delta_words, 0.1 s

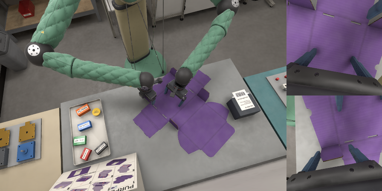R -46 897 389, -1 100 0, 67 0 -74, 89. L 111 935 394, -20 96 -18, -68 0 73, 109. Base. Camera 1802, -7 91 41, 100 8 0

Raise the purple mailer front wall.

R right 9 up 15 near 10 tipaway 0 close 1 L down 12 away 1 tipaway 0 open 1 B500500500
